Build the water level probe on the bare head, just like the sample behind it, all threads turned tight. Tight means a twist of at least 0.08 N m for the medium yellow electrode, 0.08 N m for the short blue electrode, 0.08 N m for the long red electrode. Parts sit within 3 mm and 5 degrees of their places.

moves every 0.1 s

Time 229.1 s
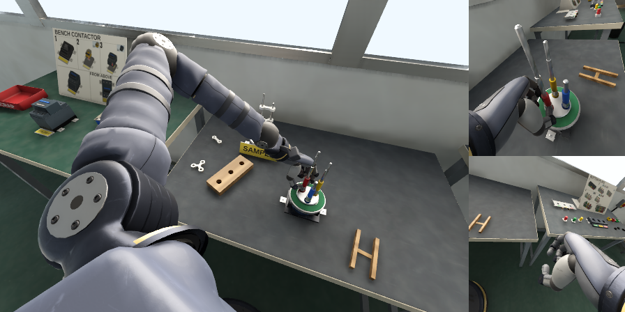C547 R624590203483597519576500565011t517528606i518566608m506543574r490540566l479539559e567503128 L555630338515591460407500464004t520468607i518442608m506455563r490458556l478458551e461540357 E550547

L502501495500508501500e505501501
L502501496501510501500e487527502
Re500500500 L501501498500512500500e485533502
L500500498499510500500
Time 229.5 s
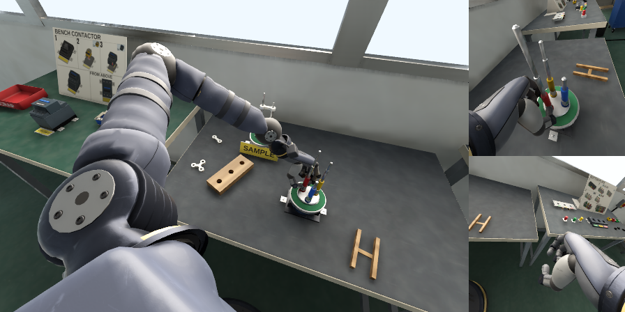C547 R624590203483597519576500565011t517528606i518566608m506543574r490540566l479539559e567503128 L556629338510591459403501478004t521468607i518442608m506455563r490458556l478458551e459547357 E550547

hold
L500500497500502501500
Lt496483489
hold
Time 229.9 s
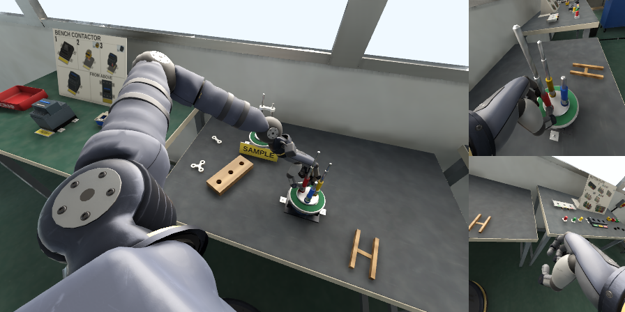C547 R624590203483597520576500565011t517528606i518566608m506543574r490540566l479539559e567504128 L556630338508591459402500482004t521468607i518443608m506455563r490458556l478458551e458549357 E550547

L500500500500500500500
hold
hold
hold
Lt498489494i503512493
